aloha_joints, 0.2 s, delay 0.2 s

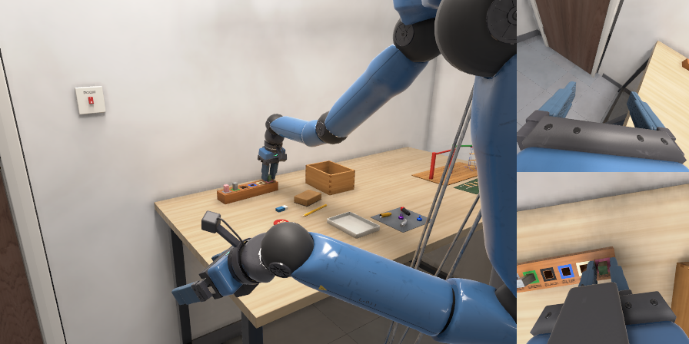R joints 48 42 47 1 -75 -5, 514 -694 56, 18 -18 -97, -68 -73 0, 27. L joints -1 -21 129 25 -56 159, 465 131 142, 76 -36 -54, -36 -93 12, 94. Torso joints 651. Base. Camera 224 672 530, 22 -92 -31, -97 -23 -2
[-0.017, -0.373, 2.251, 0.437, -0.974, 2.781, 1.00, 0.841, 0.741, 0.821, 0.019, -1.308, -0.093, 0.29, 0.651, 0.000, 0.000, 0.000]

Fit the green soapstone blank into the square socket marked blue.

[-0.017, -0.374, 2.251, 0.437, -0.973, 2.780, 1.00, 0.841, 0.742, 0.818, 0.019, -1.306, -0.093, 0.08, 0.651, 0.000, 0.000, 0.000]
